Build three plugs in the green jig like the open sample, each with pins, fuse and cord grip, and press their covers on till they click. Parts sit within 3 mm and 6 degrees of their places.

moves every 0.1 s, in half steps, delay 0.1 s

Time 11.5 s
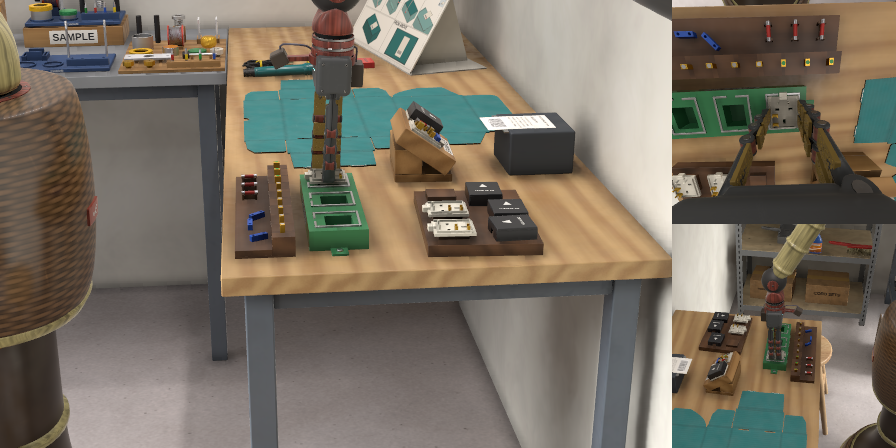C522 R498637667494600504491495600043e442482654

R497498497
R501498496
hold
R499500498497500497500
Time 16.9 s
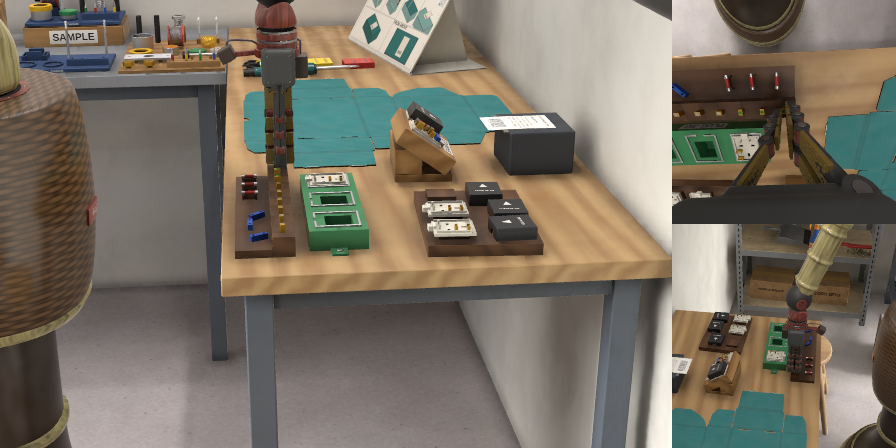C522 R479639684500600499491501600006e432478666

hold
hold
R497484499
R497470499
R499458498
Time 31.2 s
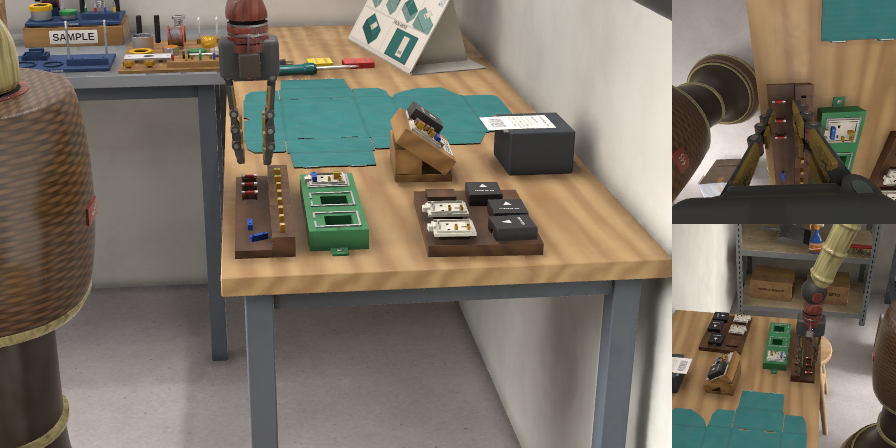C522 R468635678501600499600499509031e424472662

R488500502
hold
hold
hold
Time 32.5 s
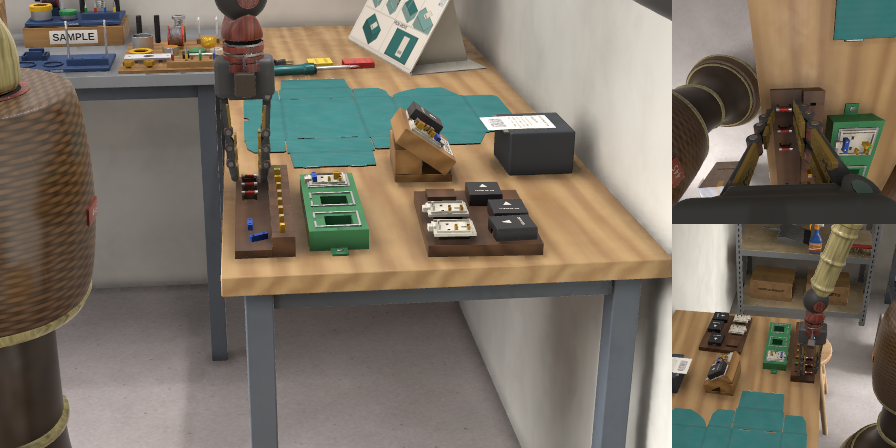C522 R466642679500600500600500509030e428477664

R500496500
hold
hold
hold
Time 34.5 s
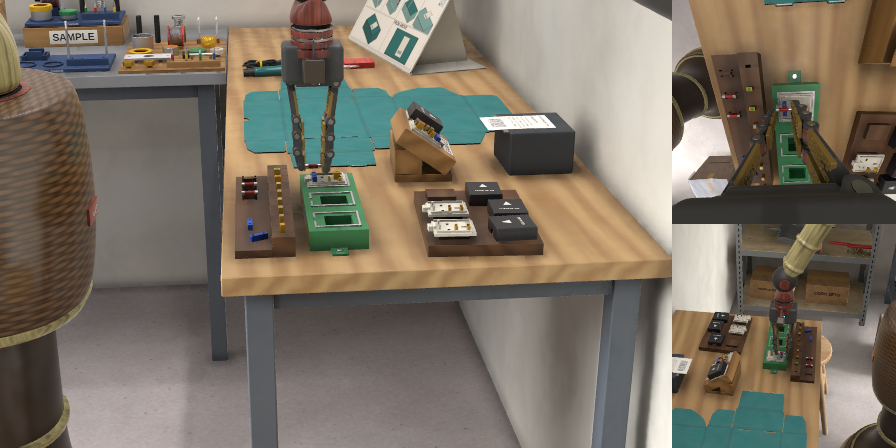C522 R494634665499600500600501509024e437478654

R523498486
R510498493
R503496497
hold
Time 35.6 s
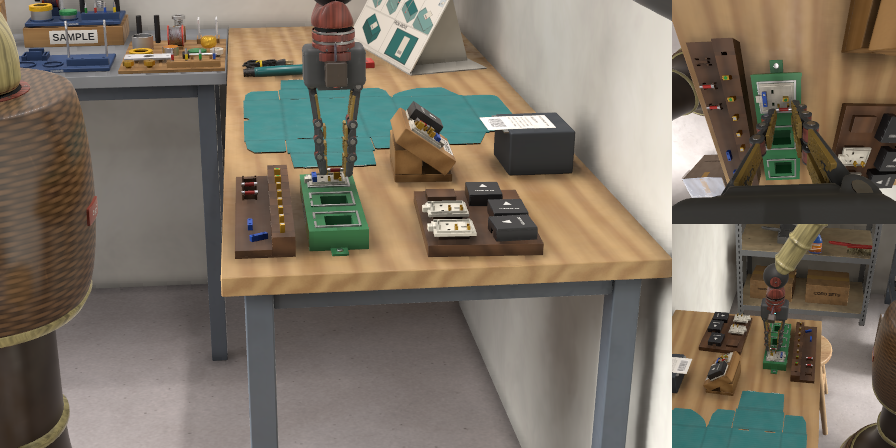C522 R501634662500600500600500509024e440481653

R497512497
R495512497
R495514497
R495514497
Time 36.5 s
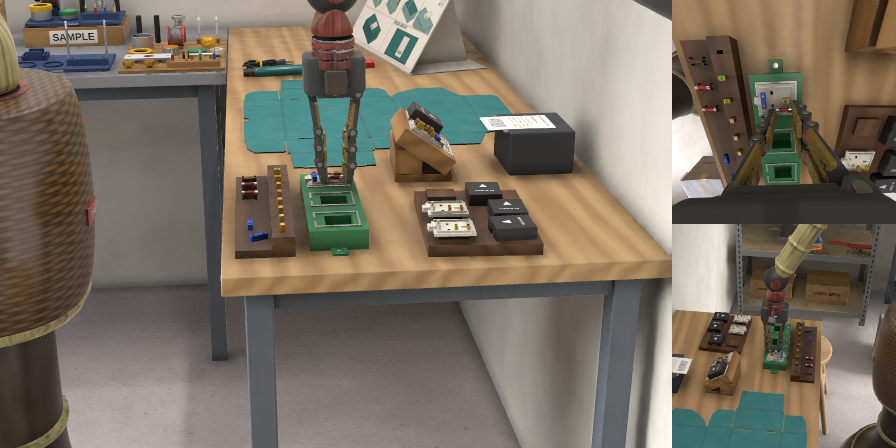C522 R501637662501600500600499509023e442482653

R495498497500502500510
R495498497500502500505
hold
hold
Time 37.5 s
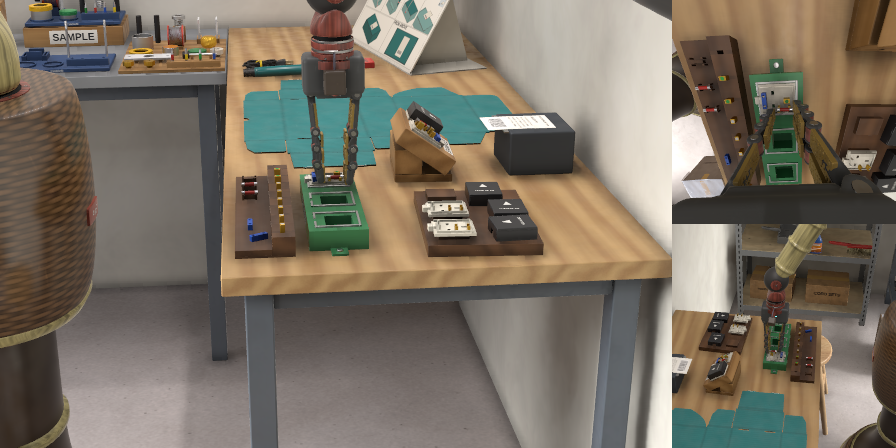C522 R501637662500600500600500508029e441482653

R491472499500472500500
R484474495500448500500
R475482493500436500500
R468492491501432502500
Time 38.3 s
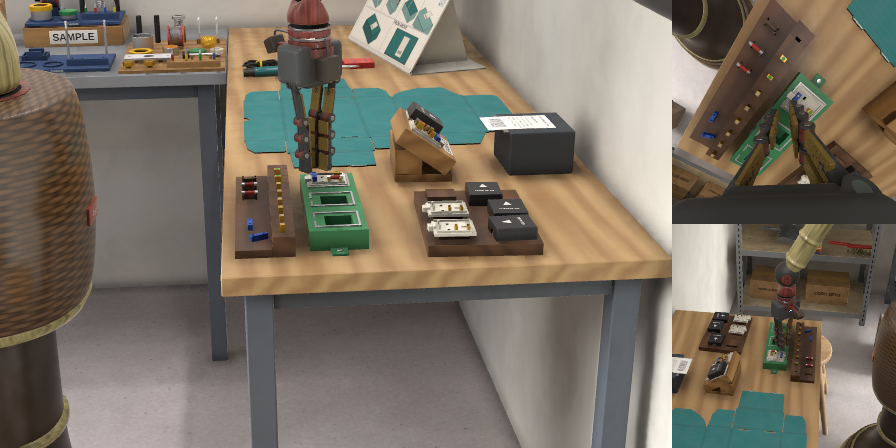C522 R491633660500600500564500577017e435476651

R466500492500430500500
R465500490500432500500
R468500491500438500500
R475500493500446500500
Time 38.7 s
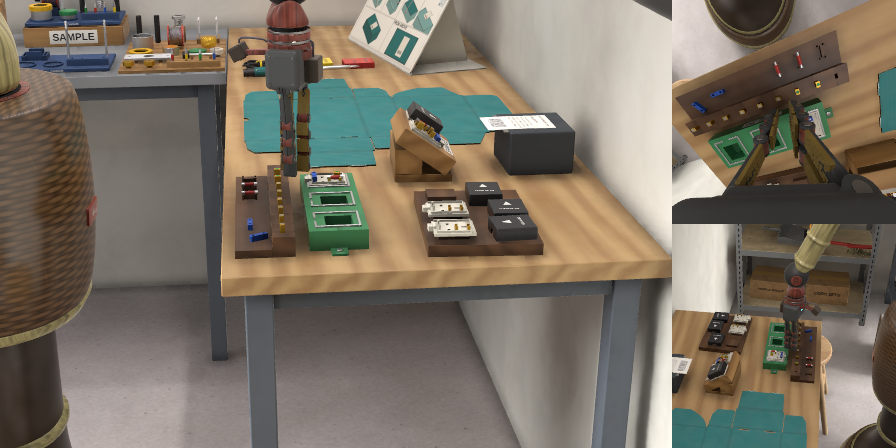C522 R484633658500600500518500598017e432474651

R479500494500462500500
R486498496500476500500
R495496497500488500500
hold
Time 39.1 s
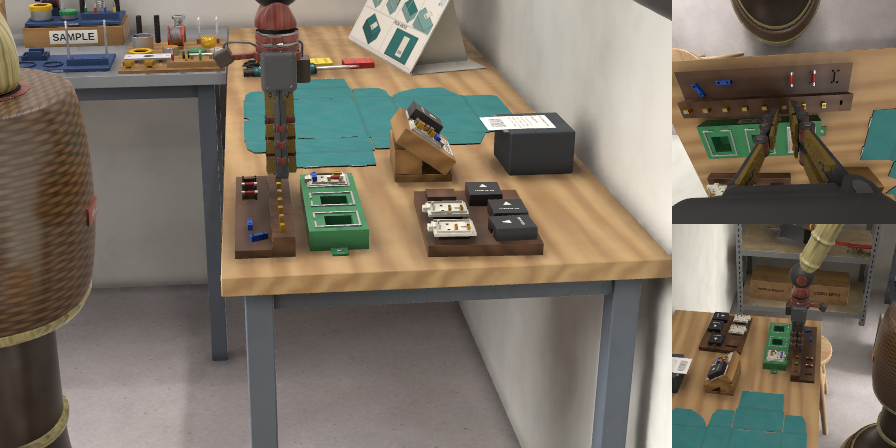C522 R480634658500600500492500600017e430473650

hold
R497498499
hold
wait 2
R497508499
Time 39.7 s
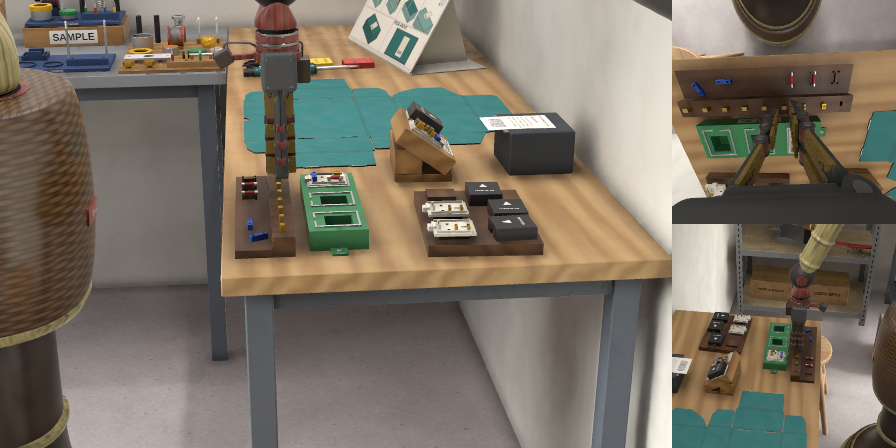C522 R480634658500600500491500600017e430473650

R497518499500502500500
R497520499
R499512498
R497506499
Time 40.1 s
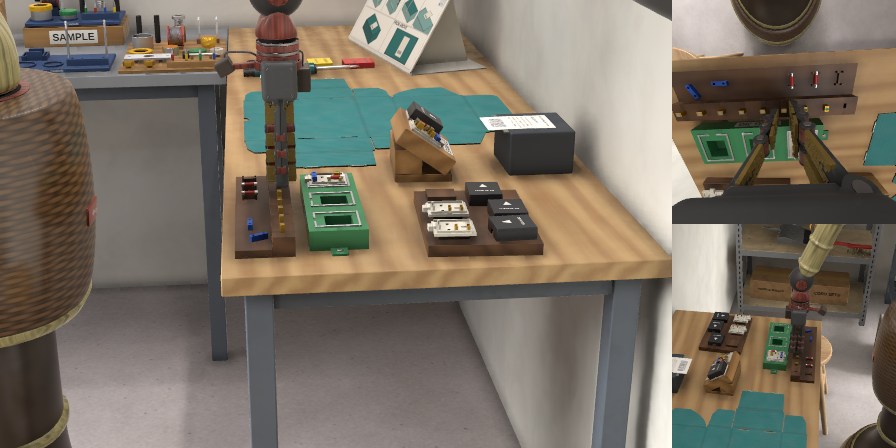C522 R480638658500600500492500600017e432476651

hold
hold
R499496498500500500483
hold
hold
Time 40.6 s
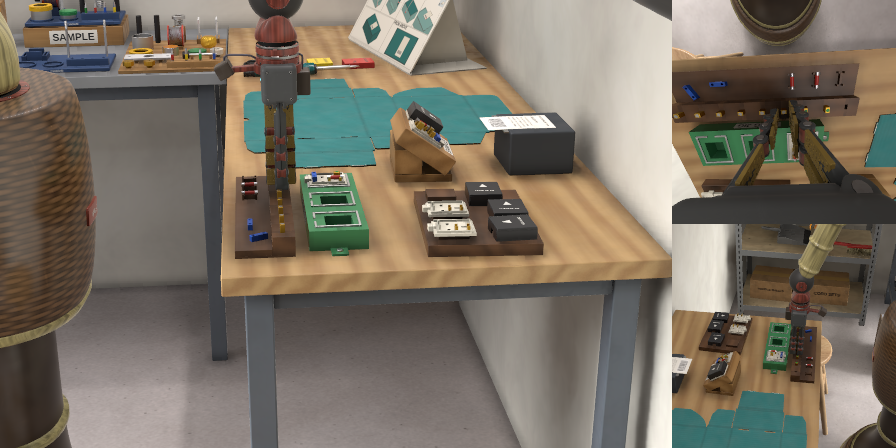C522 R480639658500600500492500600017e433477651

hold
hold
hold
hold
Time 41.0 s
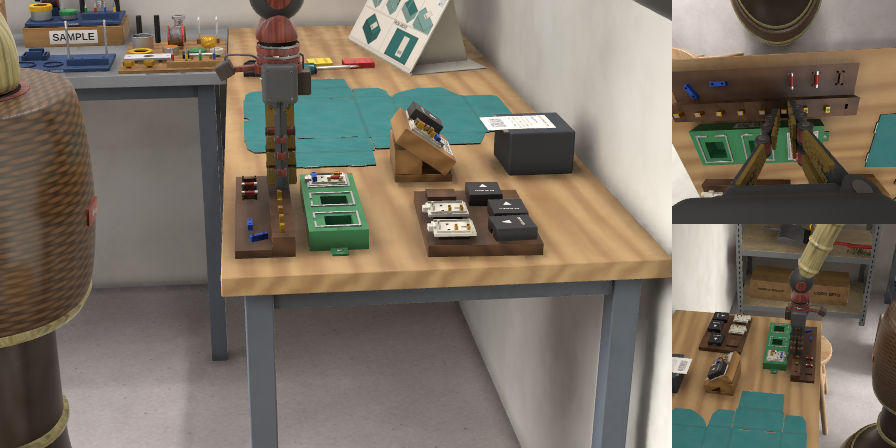C522 R481639658500600500492500600010e433477651

hold
hold
hold
hold
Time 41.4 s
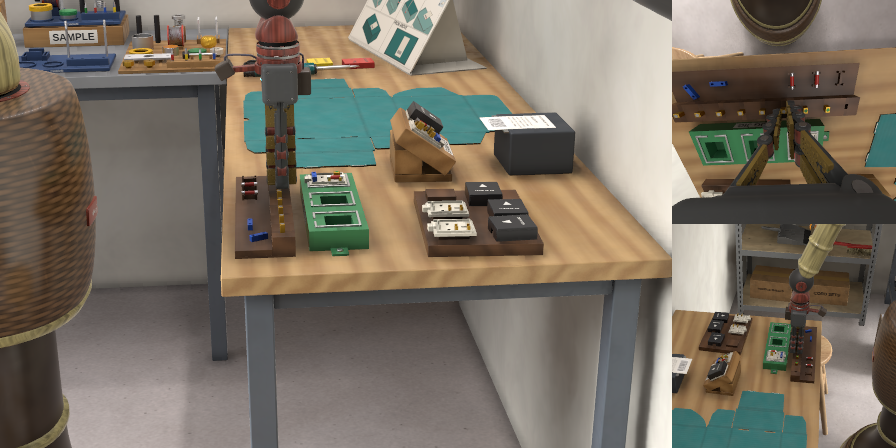C522 R481639658500600500492500600008e433477651

hold
R497468499
R500442500
R511440507
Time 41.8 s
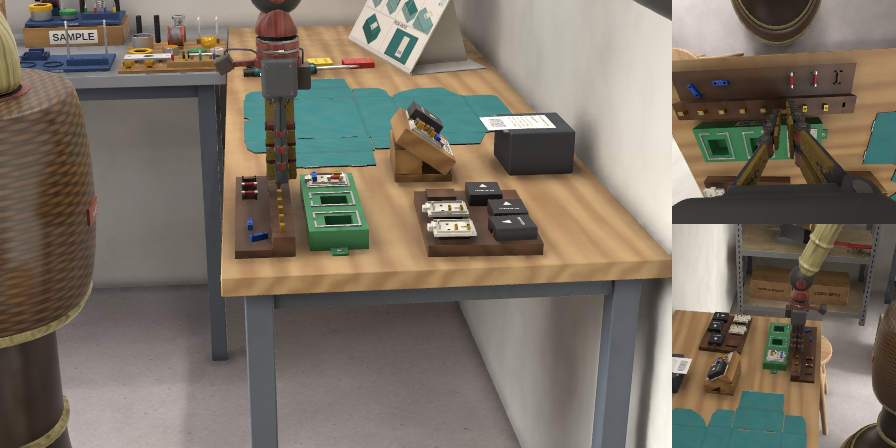C522 R481636658500600500492500600008e431475651

R524458517
R546480531
R560494542
R555502539
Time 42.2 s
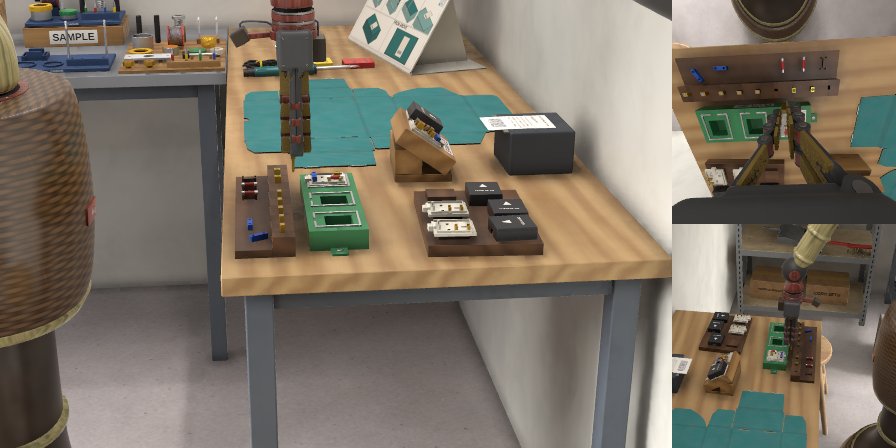C522 R486627662500600500492500600008e429471652

R543500530
R524500517
R513498508
R505496503
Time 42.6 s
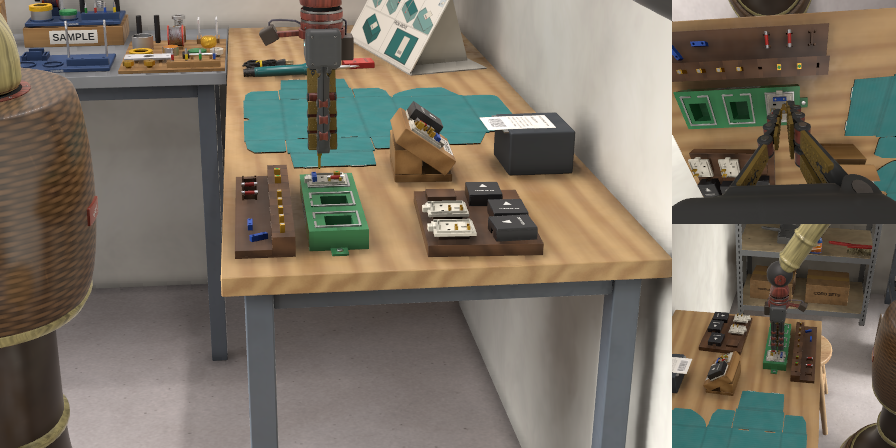C522 R496628669499600500492500600008e434475656

R503496501
hold
hold
hold
hold
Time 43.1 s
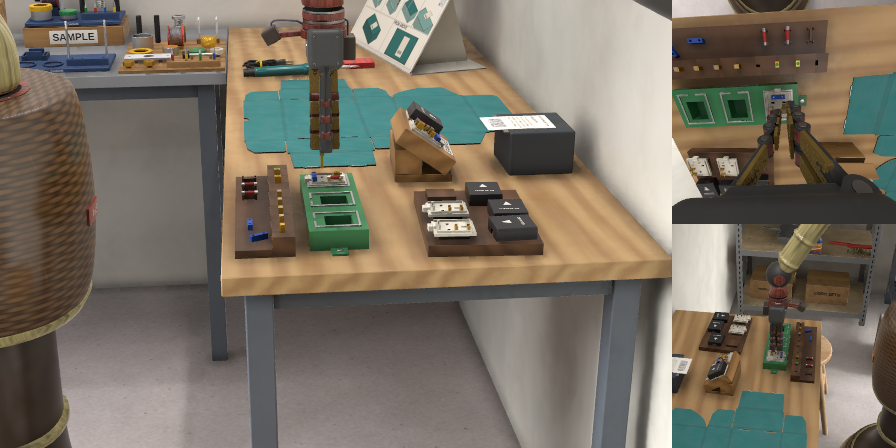C522 R497628670500600500492500600008e435476656

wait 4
R497508499
R497520499
R497522499
R497516499
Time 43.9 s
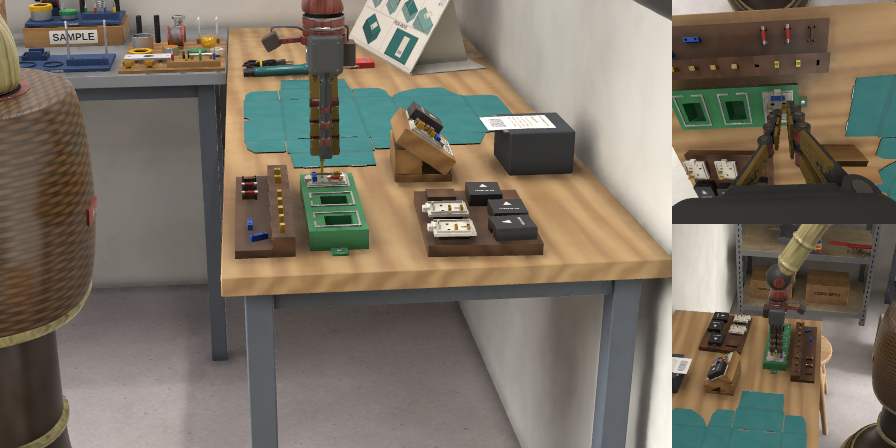C522 R497631670500600500492500600008e436477656

R497506499
hold
hold
hold
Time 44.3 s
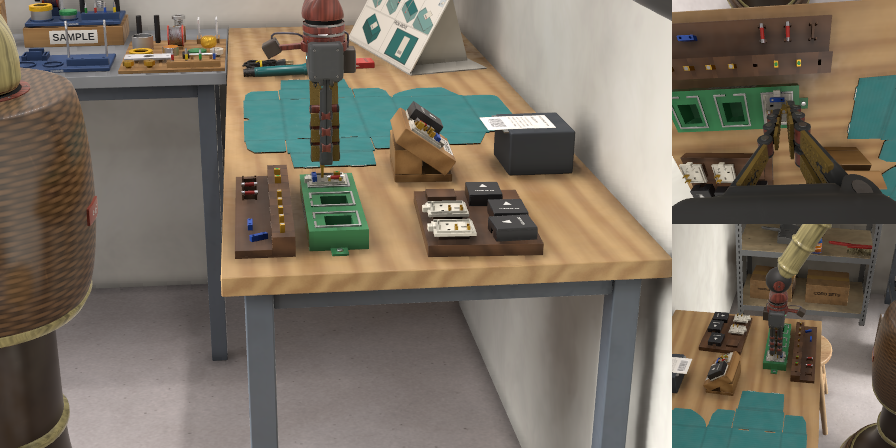C522 R497633670500600500492500600008e437479657

hold
R499508498
R499518498
R497518497
R497510497
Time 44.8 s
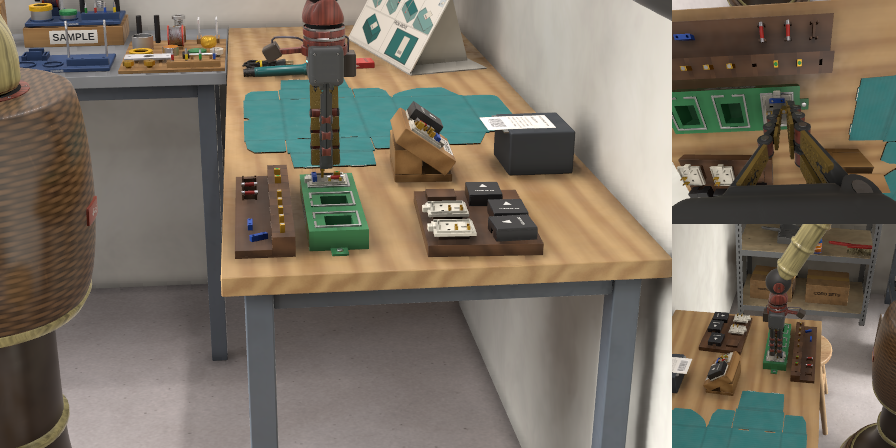C522 R497635670500600500492500600008e439480657

R497502499
R497498499500500500510
R499496498500500500504
hold
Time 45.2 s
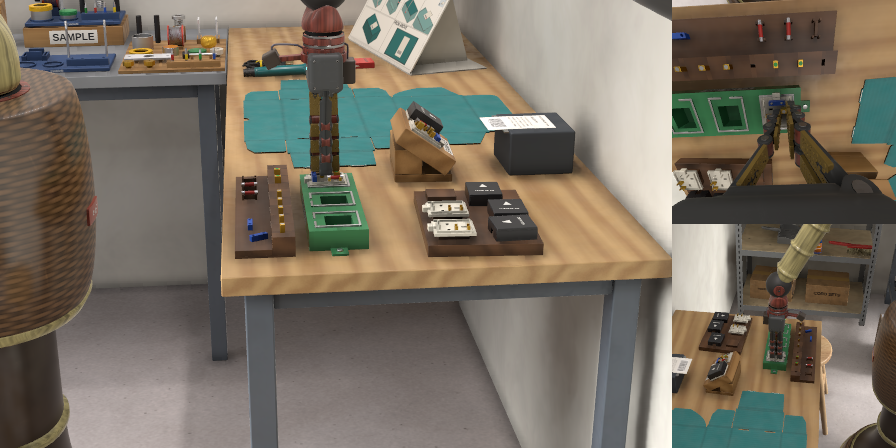C522 R497637670500600500492500600008e440481657

hold
hold
hold
hold
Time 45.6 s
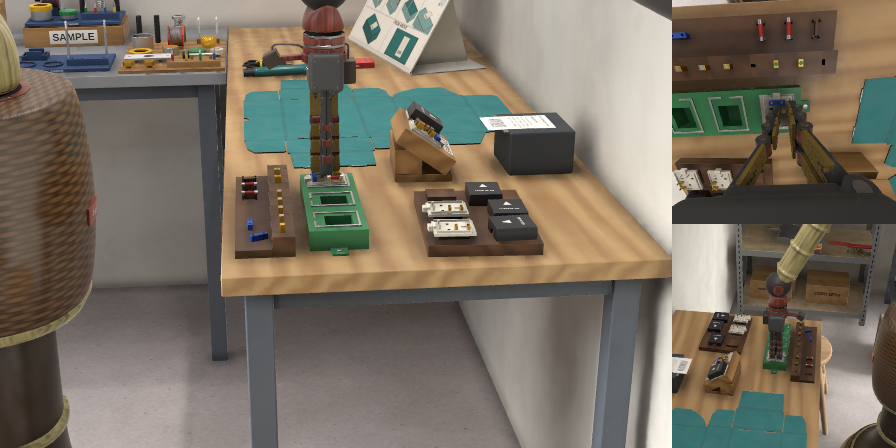C522 R497637670500600500492500600012e440482657

hold
R497488499
R497480497500500500505
R486472483
R470474466
R454484441
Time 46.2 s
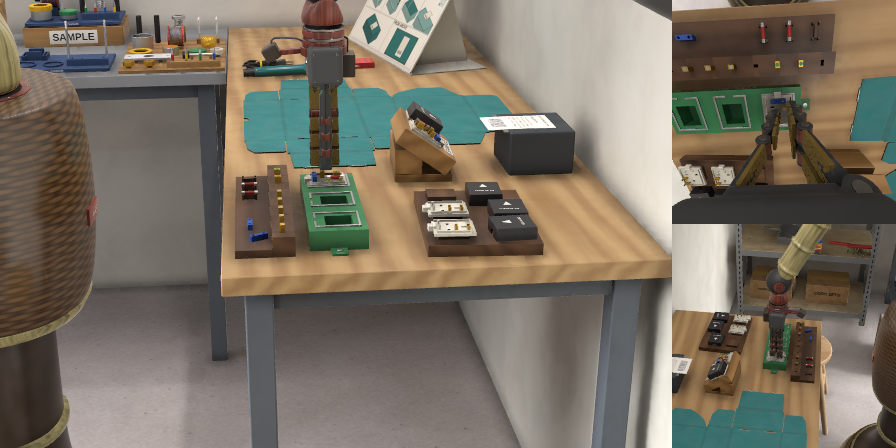C522 R496634669500600500492500600012e437479656

R445498427
R446504429
R454504443
R469502462
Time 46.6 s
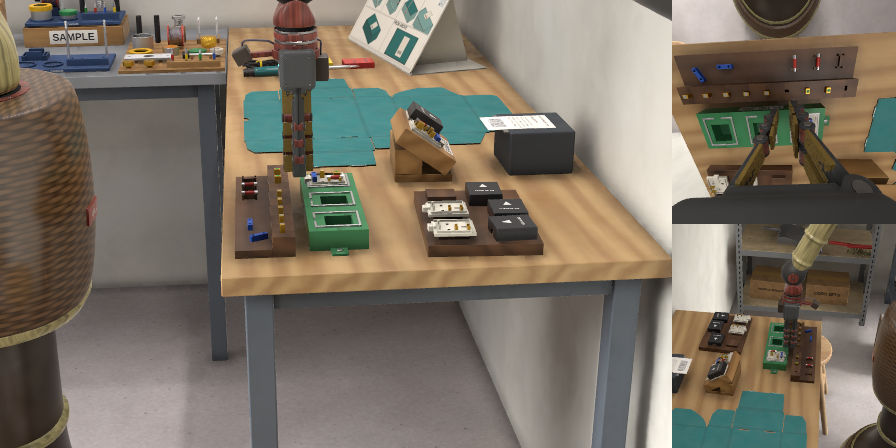C522 R486633655500600500492500600017e432475649

R482500476
R490498489
hold
hold
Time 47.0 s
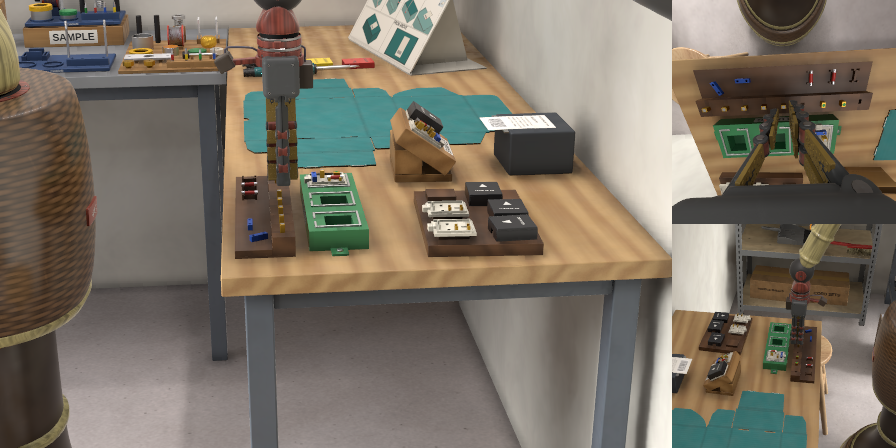C522 R481634649500600500492500600017e430474645

hold
hold
R499510498
R499520498
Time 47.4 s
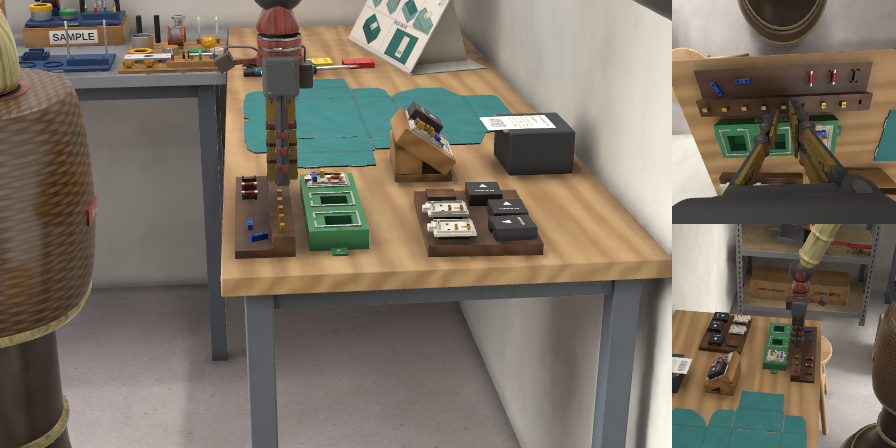C522 R481634649500600500492500600017e430474646

R497520499
R497512499
R497504499
hold
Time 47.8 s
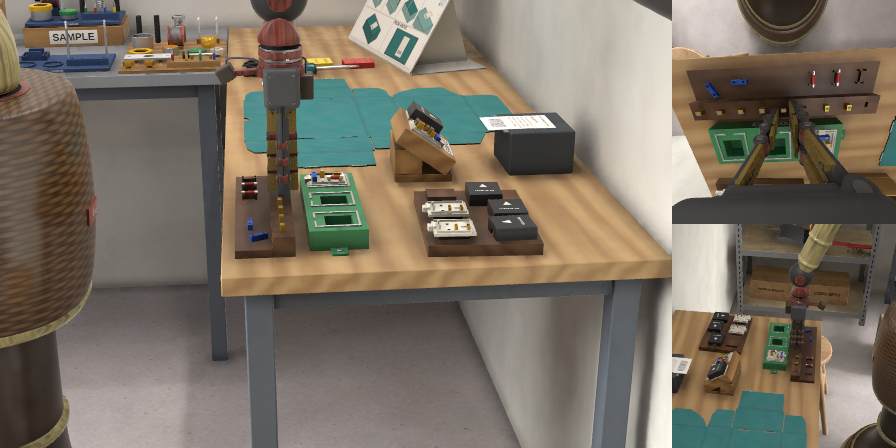C522 R481638649499600500492500600017e433476646

R497498499499500498483
Re514498498
hold
hold
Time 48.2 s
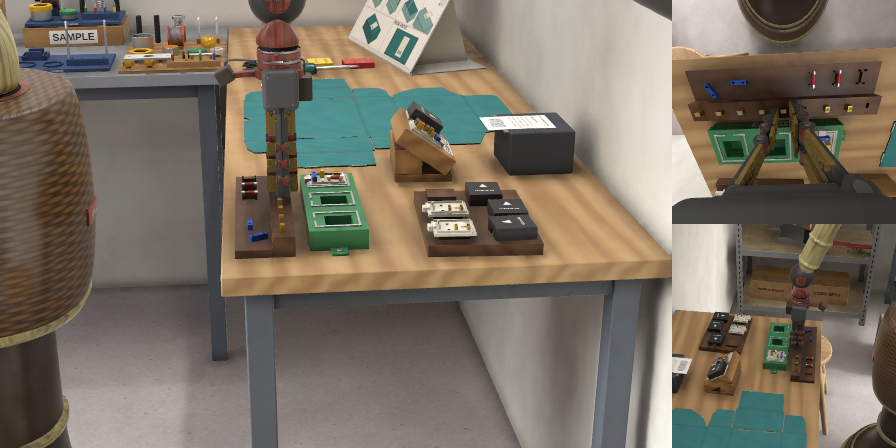C522 R481639649500600500492501600017e434476646

hold
hold
hold
hold
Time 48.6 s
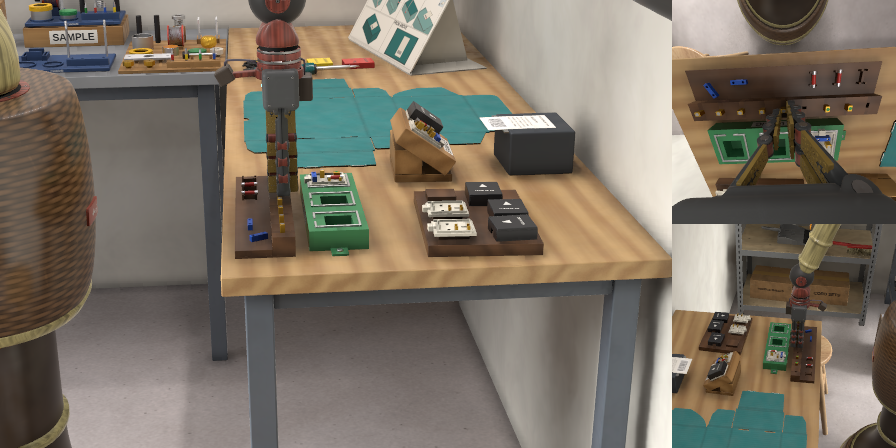C522 R481639649500600500492501600008e434476646

hold
hold
R499468498
R502444499
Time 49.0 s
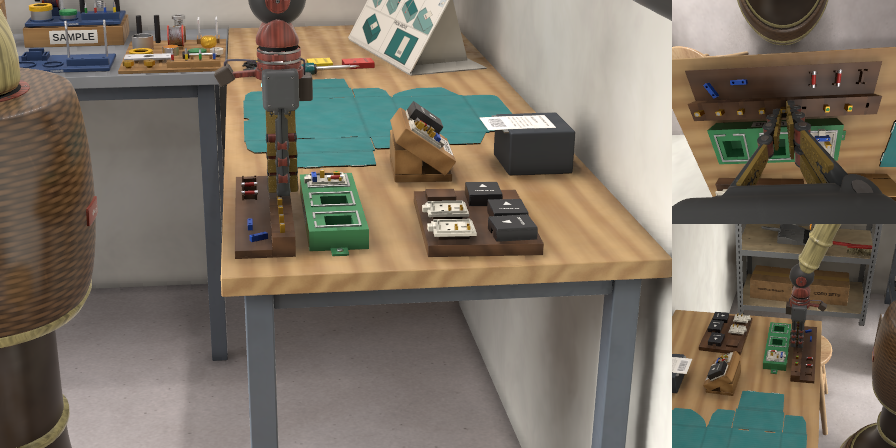C522 R481639649500600500492500600008e434476646

R509442510
R524458524
R546476540
R558492551
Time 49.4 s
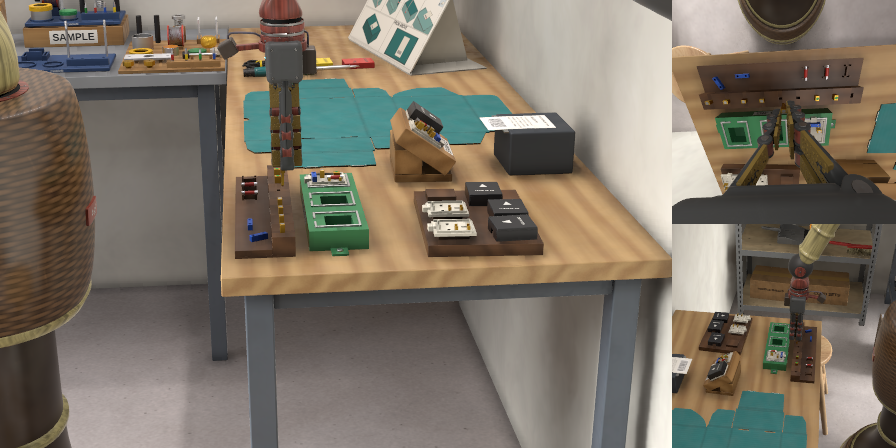C522 R484628652501600499492501600008e428471647

R553502548
R540502540502500499500
R525498526
R513498513
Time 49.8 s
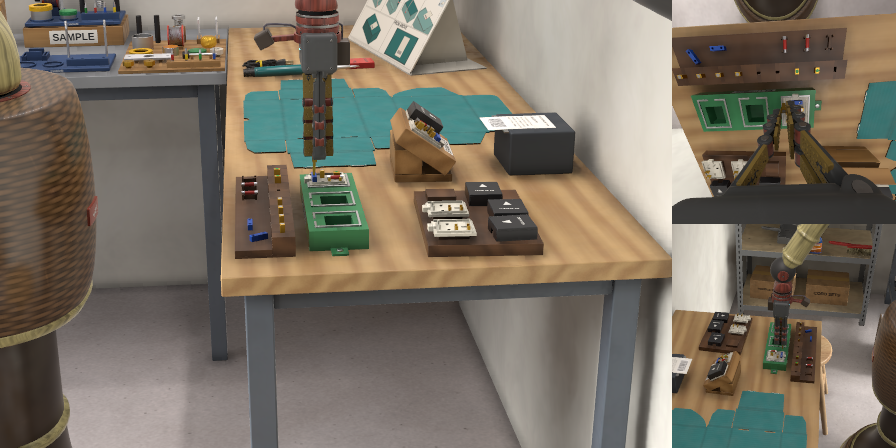C522 R496628662499600499492501600008e434475653

R506498504
hold
hold
hold
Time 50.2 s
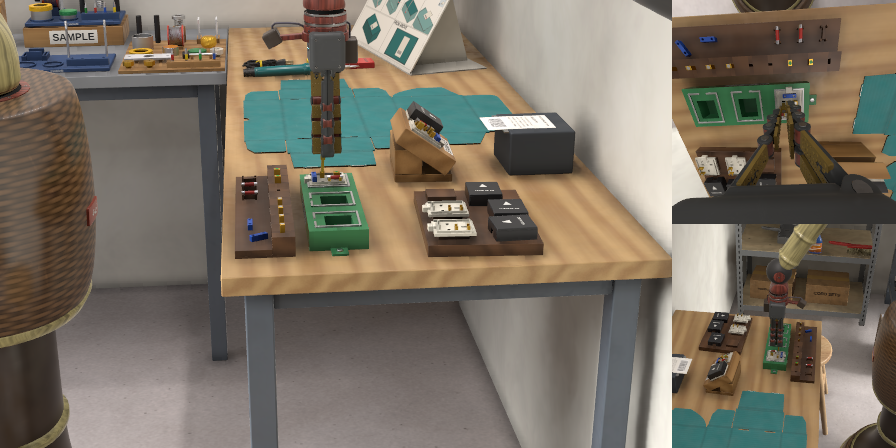C522 R498628665500600500492500600008e436476654

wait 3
R499508498
R499518498
R499522498
R499516498
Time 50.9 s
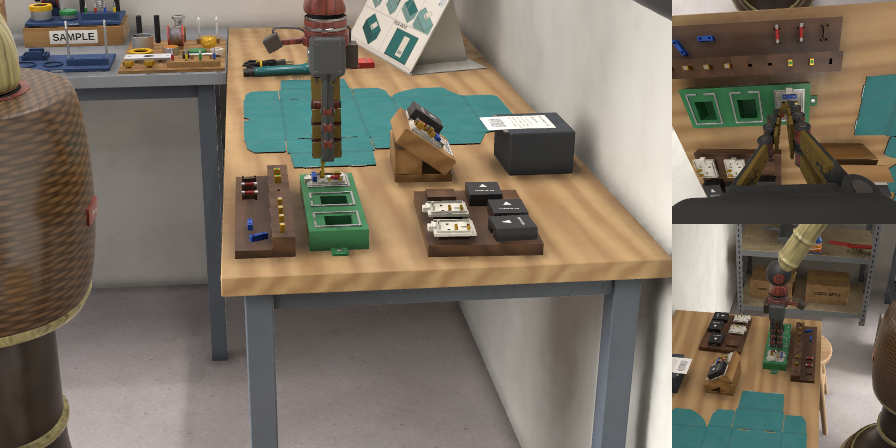C522 R498631665500600500492500600008e437477654

hold
R497498499
hold
hold
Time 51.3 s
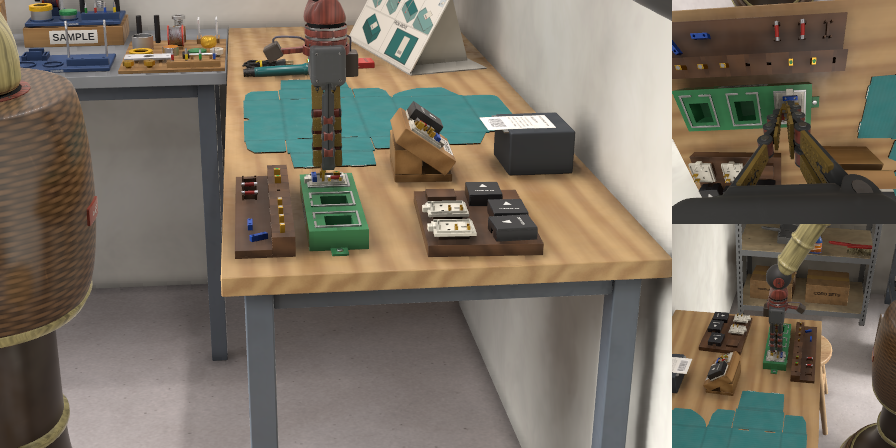C522 R498633665500600500492500600008e438479654

R497506497
R497514497
R497510497
R497500499502500499510
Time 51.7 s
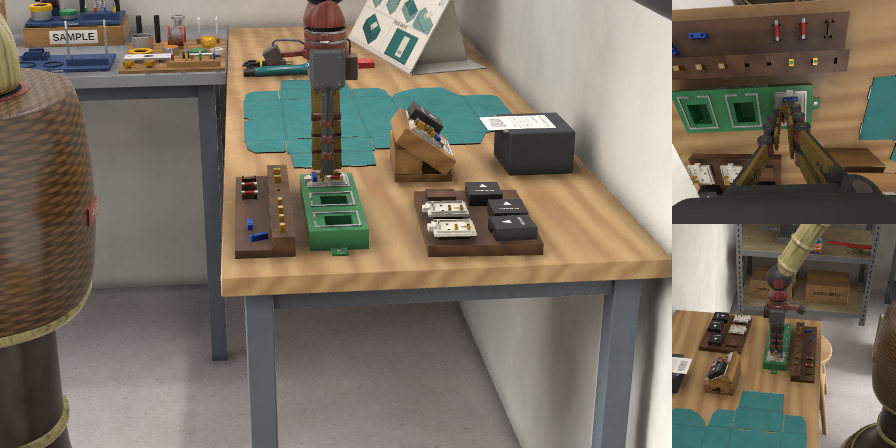C522 R498635664500600500492500600008e439480654

R497496499502500499504
hold
hold
hold
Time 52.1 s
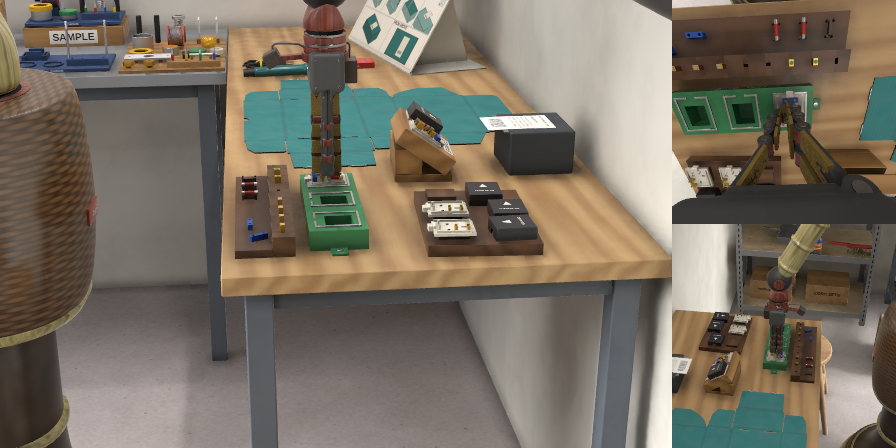C522 R498636664500600501492499600008e440480654

hold
hold
hold
R499492498
R501488497500500500540
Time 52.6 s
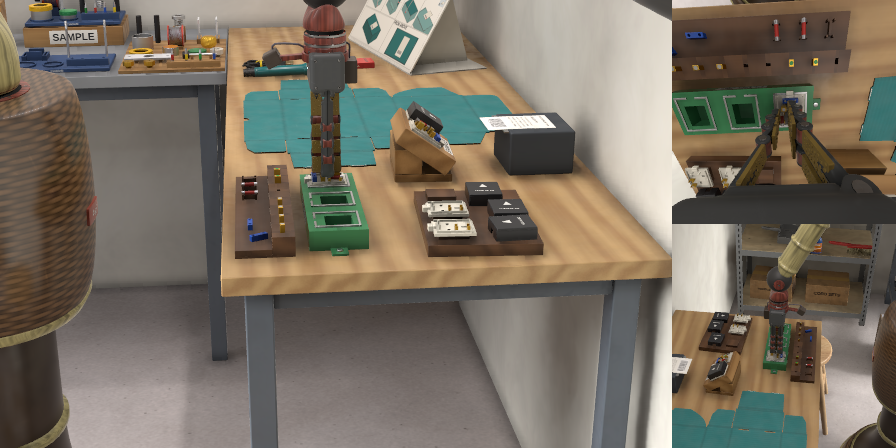C522 R498636664500600500492500600012e440480654

R511480490500500500540
R525474479500502500540
R547480464500502500540
R564494452500502500540
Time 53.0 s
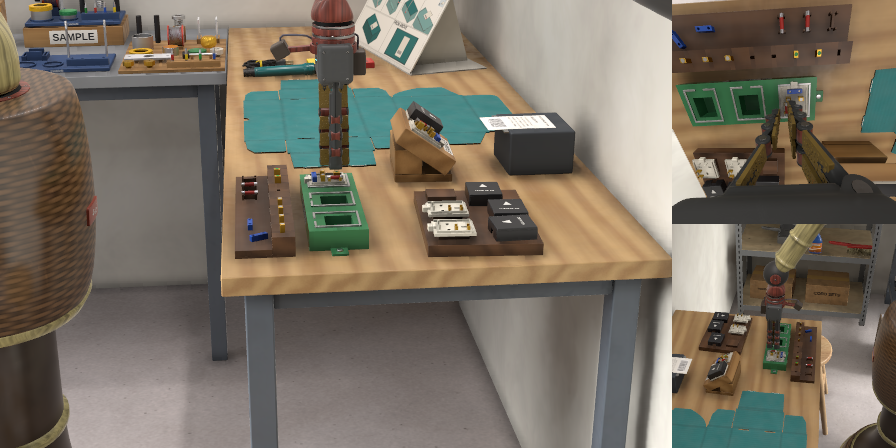C522 R502632662500600500493500600013e439479652

R575500446500504500538
R577500446
R577500446499502498500
R575500444499502498500
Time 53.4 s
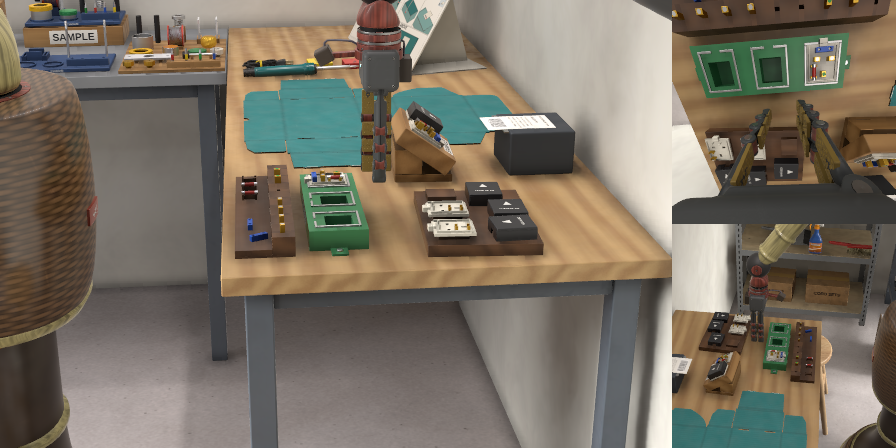C522 R519632650499600501495499600045e447485647

R573500445499502498500
R570500450499504498500
R560498458
R546498466
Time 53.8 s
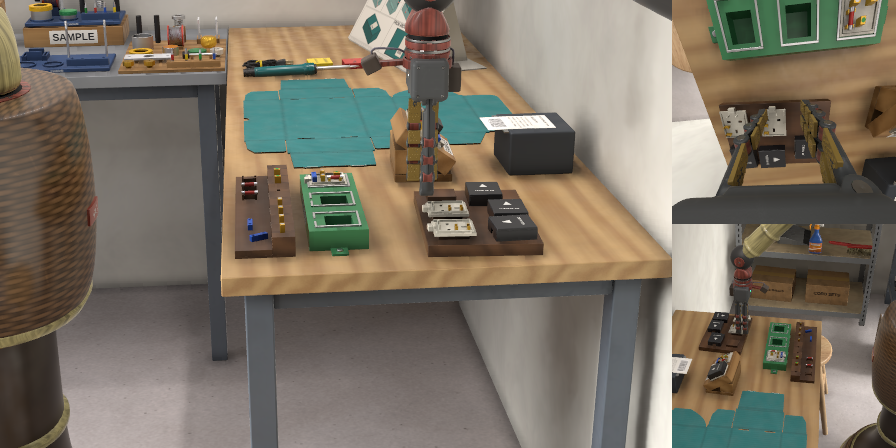C522 R535633639499600501497499600054e456493640

R530496476
R517498486
R506496494
hold
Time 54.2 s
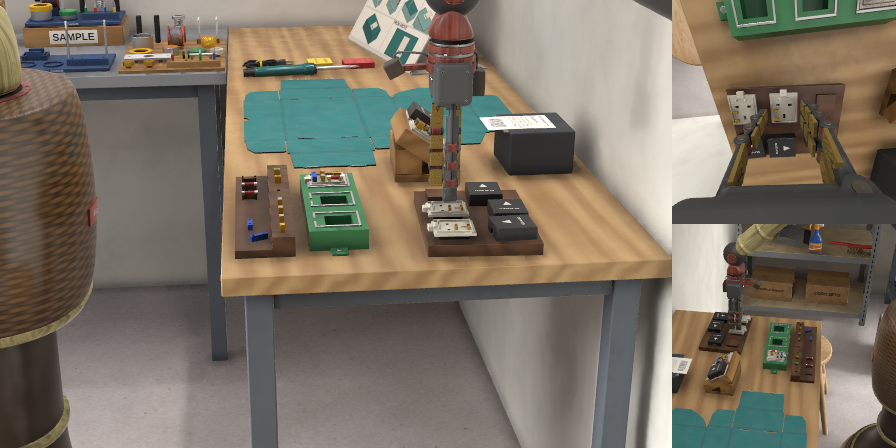C522 R542633635500600501497499600054e459498638

hold
hold
hold
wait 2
R500512500
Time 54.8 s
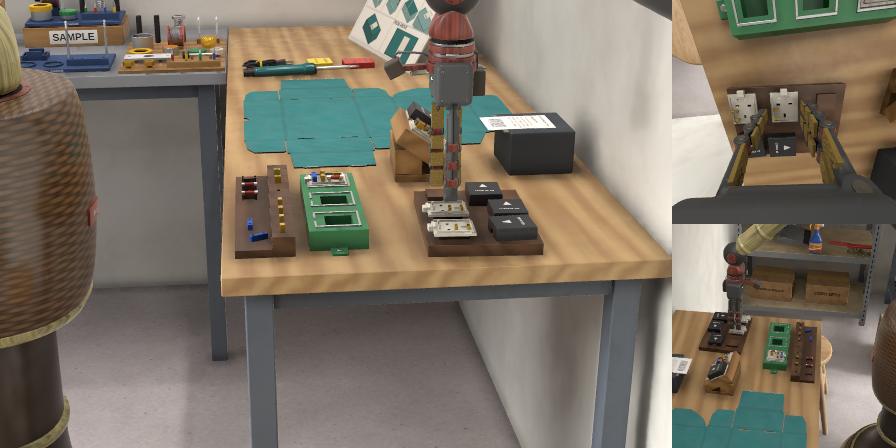C522 R542633635500600500497500600054e459498638

R500526500
R498526501
R497516499
R497506499
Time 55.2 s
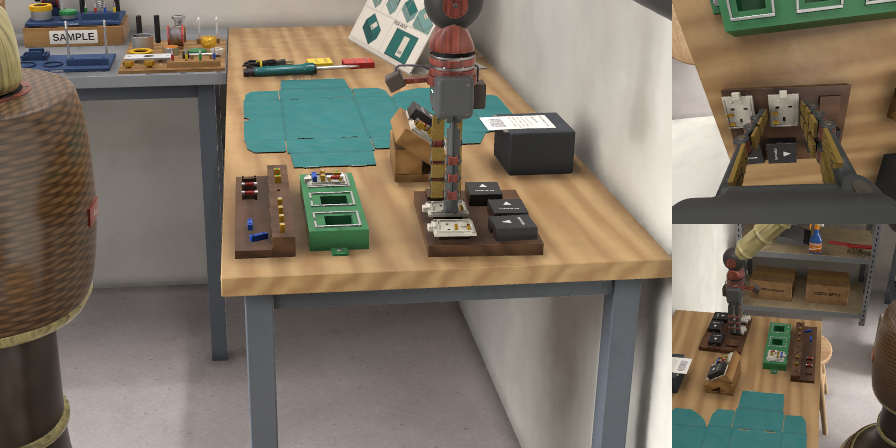C522 R542638635500600500497500600054e461501638

R497498499
hold
R497496499500500500484
hold
hold
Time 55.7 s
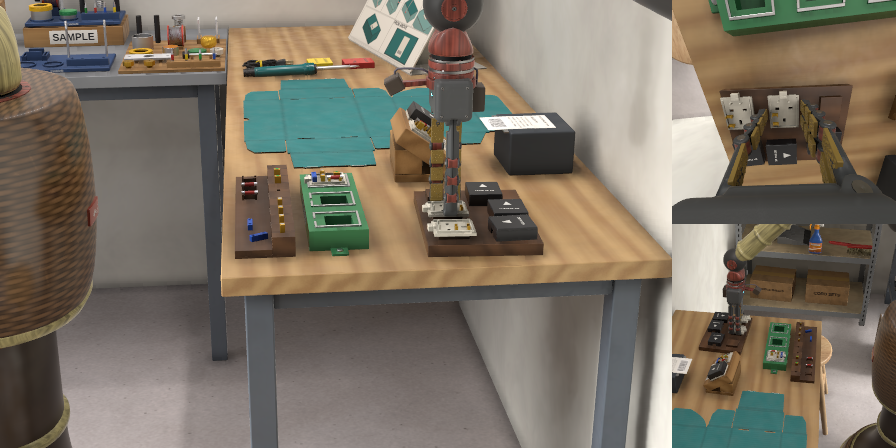C522 R542639635500600500497500600054e461502638

hold
hold
hold
hold
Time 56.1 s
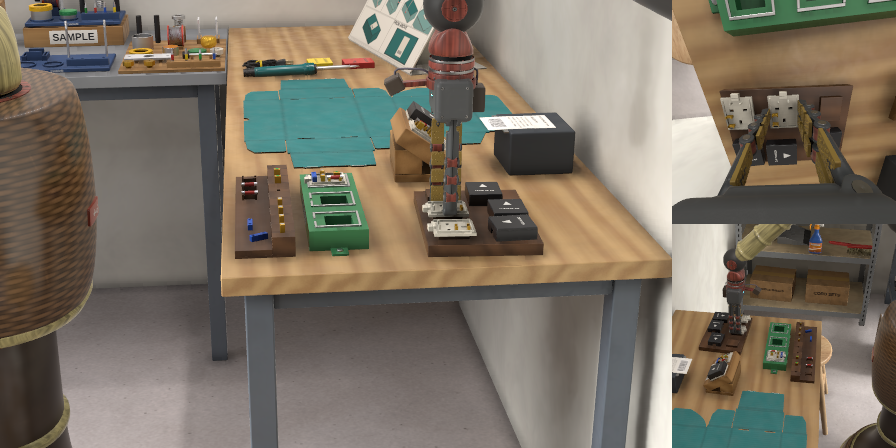C522 R542639635500600500497500600044e461502638

R500496500500500500493
R500496500500500500504
R497496499
hold
